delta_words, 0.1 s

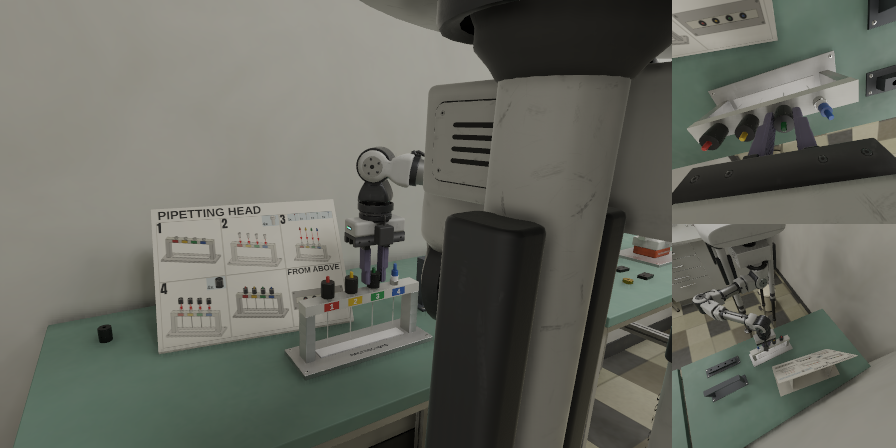R 78 297 771, 0 100 0, 91 -1 42, 25. Base. Camera 449, 0 24 97, 100 -1 0

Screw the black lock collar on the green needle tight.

R right 0 cw 31 close 25 B500500500
